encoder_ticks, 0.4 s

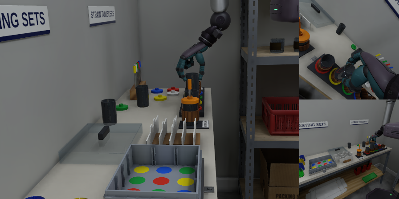R joints 28 61 6 123 -23 -39 -14, 432 -75 126, 0 -2 -100, 99 15 0, 45, tips 15 14 124, 24 73 125, 6 74 125, -10 43 56, -22 42 51. Torso joints 899. Base. Camera 373 1251 385, 16 -95 -25, -99 -16 -5
2371,2747,2121,3451,1788,1608,1894,45,15,14,124,24,73,125,6,74,125,-10,43,56,-22,42,51,899,0,0,2048

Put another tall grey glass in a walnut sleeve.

2362,2826,2111,3406,1795,1574,1881,30,16,32,122,23,64,124,6,65,122,-10,43,55,-21,41,51,899,0,0,2048
